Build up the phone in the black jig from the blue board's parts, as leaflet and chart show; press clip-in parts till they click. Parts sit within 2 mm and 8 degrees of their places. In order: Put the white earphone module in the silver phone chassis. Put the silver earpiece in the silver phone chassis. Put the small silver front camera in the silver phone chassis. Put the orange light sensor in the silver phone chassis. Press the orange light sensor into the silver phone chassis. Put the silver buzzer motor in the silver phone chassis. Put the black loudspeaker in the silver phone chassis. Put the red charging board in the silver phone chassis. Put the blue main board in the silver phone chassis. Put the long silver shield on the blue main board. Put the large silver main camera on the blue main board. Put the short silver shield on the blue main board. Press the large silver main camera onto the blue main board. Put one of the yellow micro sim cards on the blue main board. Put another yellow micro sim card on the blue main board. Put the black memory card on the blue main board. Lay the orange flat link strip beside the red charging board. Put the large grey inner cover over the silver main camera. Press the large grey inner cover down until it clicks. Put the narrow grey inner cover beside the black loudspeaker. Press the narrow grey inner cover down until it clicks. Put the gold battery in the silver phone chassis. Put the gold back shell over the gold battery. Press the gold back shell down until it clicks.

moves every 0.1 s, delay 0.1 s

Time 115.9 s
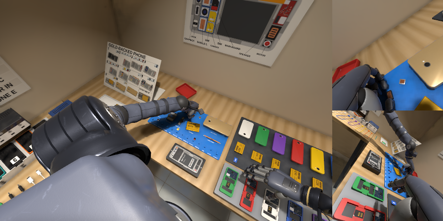C551 R591656282481597518430474566096t515488623i521606624m504606625r487607622l472604602e589617188 L541679384511599494442502418011t517472607i517434608m507457574r490460566l478461559e452611331 E551551

L500502501
L500501500
hold
Lt500496500i500504500
Lt500495500i500505500
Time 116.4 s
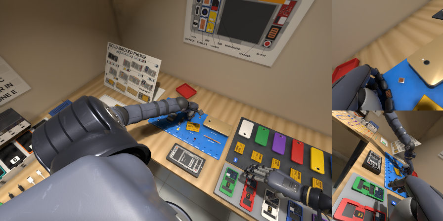C551 R591656282481597518430474566096t515488623i521606624m504606625r487607622l472604602e589617188 L541680384512599494442502418011t517471606i517434608m507457574r490460566l478461559e453612331 E551551

Li501505500
Li501505500
Lt500501499i500502499
Lm500500498r500500498l501500498
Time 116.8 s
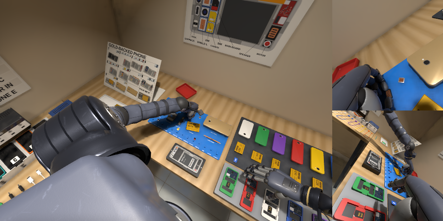C551 R591656282481597518430474566096t515488623i521606624m504606625r487607622l472604602e589617188 L541680384512599495443502418006t517468607i518438609m507457574r490460566l478461559e453612331 E551551

Lm500500497r500500497
L500498500t500498500i500502499l501500498
L500496500m500500498r500499498l500500498
L500492500m500500498r500499498
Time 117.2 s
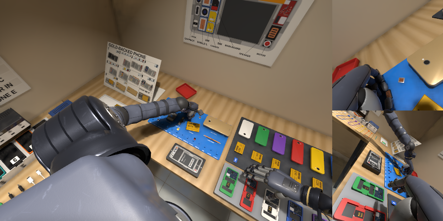C551 R591656282481597518430474566096t515488623i521606624m504606625r487607622l472604602e589617188 L541680384511599494442502418006t517469606i518439608m507457571r490460564l479461557e452612331 E551551

L500490500
L500493500
hold
hold
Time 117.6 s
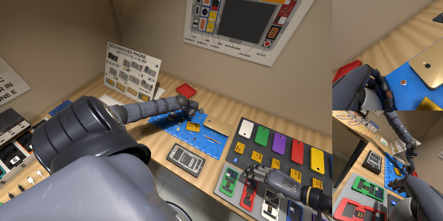C551 R591656282481597518430474566096t515488623i521606624m504606625r487607622l472604602e589617188 L541676384511599495442502418006t517469607i518439608m507457569r490459562l479461556e451611331 E551551

L500493500
L500485498
L499479492
L499477483499499500500
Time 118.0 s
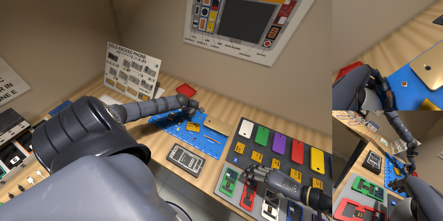C551 R591656282481597518430474566096t515488623i521606624m504606625r487607622l472604602e589617188 L541673383512599495442502418006t517469607i518439608m507457569r490459562l479461556e450610332 E551551

L498481469499498500500
L497488458499498500500
L496495451499498500500
L496498449499498500500e487509483
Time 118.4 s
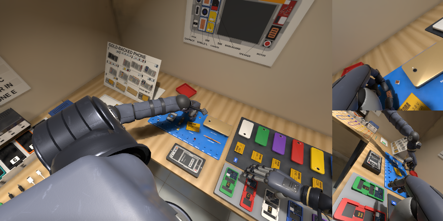C551 R591656282481597518430474566096t515488623i521606624m504606625r487607622l472604602e589617188 L541666371512599494444502417006t517469607i518439608m507457569r490459562l479461556e444610329 E551551

L496500448499498500500e489510481
L497501448499498499500e491512478
L497501448499498499500e493513475
L496500447499497500500e494513474
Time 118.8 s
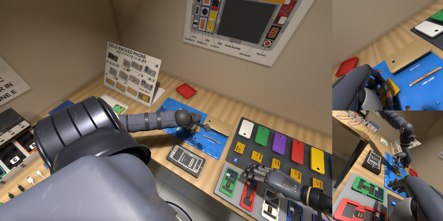C551 R591656282481597518430474566096t515488623i521606624m504606625r487607622l472604602e589617188 L539665349513599494447501415006t517469607i518439608m507457569r490459562l479461556e439614320 E551551

L496500447499497500500
L496501449499498500500
L497501451499498500500
L497502454499498499500
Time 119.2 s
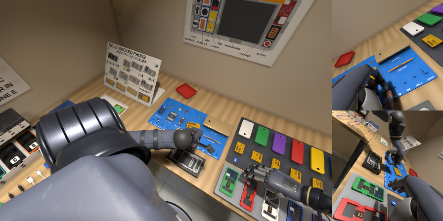C551 R591656282481597518430474566096t515488623i521606624m504606625r487607622l472604602e589617188 L538665327514599493451501413006t517469607i518439608m507457569r490459562l479461556e437620308 E551551

L497506459499498499500
L497510466499498500500
L498514476t500498499i500502500e500504484
L499517486499499500500e499502491
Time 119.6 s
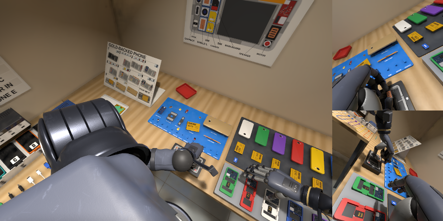C551 R591656282481597518430474566096t515488623i521606624m504606625r487607622l472604602e589617188 L536667310515599492453500411006t517469607i518439608m507457569r490459562l479461556e436624296 E551551

L500515494e500501495
L500511498e500501498
L500506500
hold
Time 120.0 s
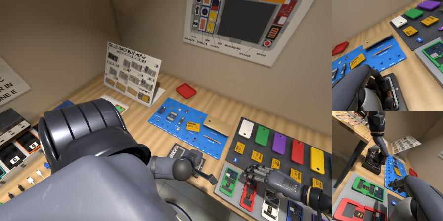C551 R591656282481597518430474566096t515488623i521606624m504606625r487607622l472604602e589617188 L536673305515598492454500411005t517468607i518439609m507457569r490459562l479461556e436625293 E551551

hold
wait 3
L499499499500499500500
hold
hold
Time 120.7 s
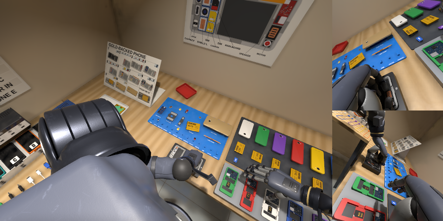C551 R591656282481597518430474566096t515488623i521606624m504606625r487607622l472604602e589617188 L536674306515598492455499411005t517468607i518439609m507457569r490459562l479461556e436625293 E551551

hold
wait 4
Lt500499499i500501499
Lt500499500i500501500
Lt500502500i500499500
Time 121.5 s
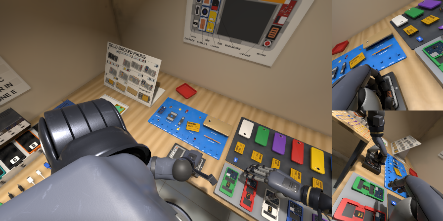C551 R591656282481597518430474566096t515488623i521606624m504606625r487607622l472604602e589617188 L536674305515598492455499411005t517468606i518439609m507457569r490459562l479461556e436625293 E551551

Lt500503500i500497500
Lt500503500i500495500m500500501
Lt500501500i500497500m500500503r500500502l500500502
Li500499499m500500504r500501503
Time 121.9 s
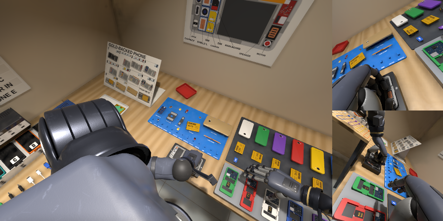C551 R591656282481597518430474566096t515488623i521606624m504606625r487607622l472604602e589617188 L536674305515598492455499411010t517471607i518435609m507457570r490459562l479461556e436625293 E551551

hold
L500499500r500500502l500500502
L500498500
L500495500m500500501r500500501
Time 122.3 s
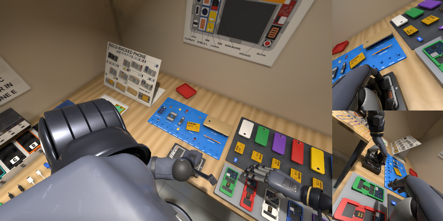C551 R591656282481597518430474566096t515488623i521606624m504606625r487607622l472604602e589617188 L536673305515598492455499411010t517471607i518435608m507457573r490460565l478461558e436625293 E551551

L500492500
L500492500
hold
hold
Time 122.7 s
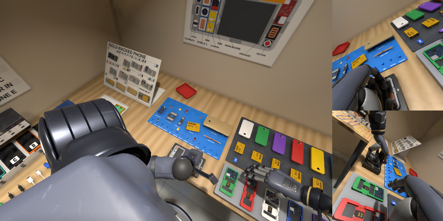C551 R591656282481597518430474566096t515488623i521606624m504606625r487607622l472604602e589617188 L536671305515598492455499411010t517471607i518435608m507457574r490460566l478461559e436625293 E551551

hold
L500493503t499506500i499494500
L500487508
L499486520501500501500i499496500
L499490532502500503500
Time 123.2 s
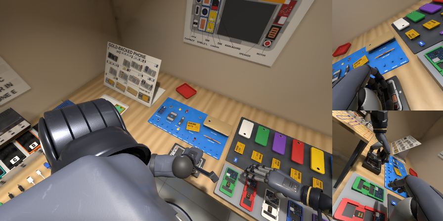C551 R591656282481597518430474566096t515488623i521606624m504606625r487607622l472604602e589617188 L536668307515598492455499411017t517475606i517431608m507457574r490460566l478461559e436625294 E551551

L499494544502500503500e503492528
L498498552502500503500e501489532
L497499556502500503500e501488532
L497499556502500503500e502488530
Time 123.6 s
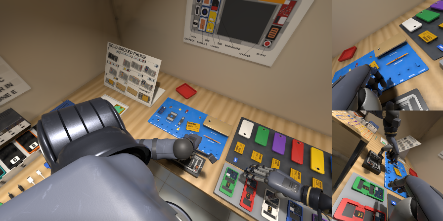C551 R591656282481597518430474566096t515488623i521606624m504606625r487607622l472604602e589617188 L535665324511599494455500411018t516477607i517430608m507457574r490460566l478461559e437622305 E551551

L497499556502500503500e503487528
L497499557502499503500e505487526
L498499557502499502500e506488525
L498500556502500502500
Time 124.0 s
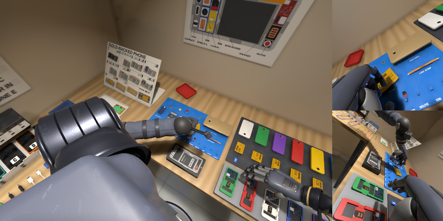C551 R591656282481597518430474566096t515488623i521606624m504606625r487607622l472604602e589617188 L534665349507600497455500411018t516477607i517430608m507457574r490460566l478461559e439616317 E551551

L497500556502500503500
L497499555503500503500
L498500552503500503500
L498502547502500503500
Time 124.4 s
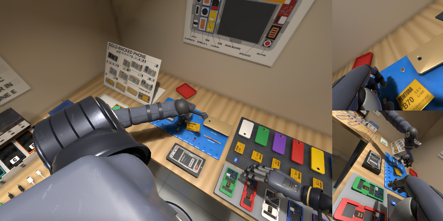C551 R591656282481597518430474566096t515488623i521606624m504606625r487607622l472604602e589617188 L532665373502600500455501411018t516477607i517430608m507457574r490460566l478461559e443611327 E551551

L498505540502500502500
L499508532502500502500
L499512520502500502500
L500514509
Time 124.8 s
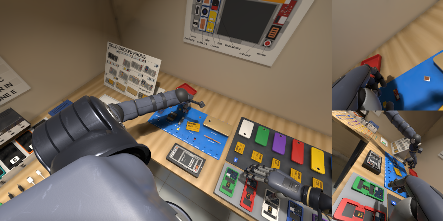C551 R591656282481597518430474566096t515488623i521606624m504606625r487607622l472604602e589617188 L531667391499600502455501411018t516477607i517430608m507457574r490460566l478461559e449609332 E551551

L500510502
hold
L499500500
hold
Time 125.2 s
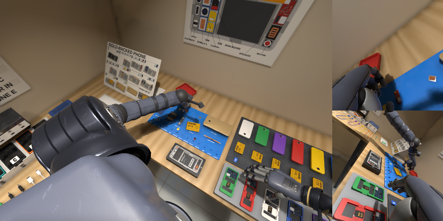C551 R591656282481597518430474566096t515488623i521606624m504606625r487607622l472604602e589617188 L531671393498600503455502411018t516477607i517430608m507457574r490460566l478461559e451610332 E551551

L500501500
L502509500500499500500
L503518499500498500500
L502520498
